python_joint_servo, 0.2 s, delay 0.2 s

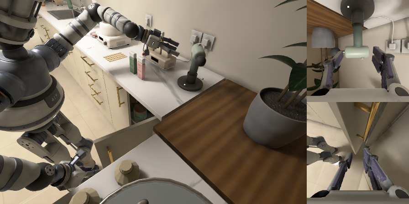R joints 155 43 -10 128 25 -8 58, 319 -251 776, 23 44 -87, 88 -47 0, 30. L joints 146 40 50 95 52 44 -99, 628 242 1111, 94 4 -34, -4 100 1, 80. Torso joints 430. Camera 559 -499 1404, -2 75 -66, 100 8 5
right.servo_j([2.699, 0.750, -0.166, 2.232, 0.434, -0.142, 1.008])
right.gripper.move(0.030)
left.servo_j([2.544, 0.698, 0.881, 1.667, 0.905, 0.761, -1.723])
left.gripper.move(0.080)
torso.move(0.430)

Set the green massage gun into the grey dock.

finish()
